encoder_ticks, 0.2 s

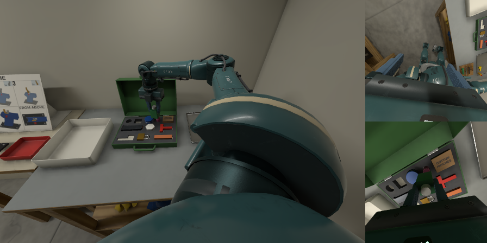R joints 94 69 -102 78 -87 82 -98, 478 -487 117, 0 0 -100, -96 -29 0, 37. L joints 166 29 -119 81 -29 115 -131, 309 169 563, 0 0 -100, 0 -100 0, 110. Torso joints 433. Base. Head -60 41. Camera 71 -74 519, 38 -66 -65, -87 -50 0
3119,2831,889,2932,1059,2985,933,37,3934,2373,698,2965,1719,3357,557,110,433,0,0,2048,1363,2511

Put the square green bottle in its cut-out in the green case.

3099,2712,897,2801,1081,2976,828,31,3934,2373,698,2963,1719,3358,556,110,433,0,0,2048,1363,2511
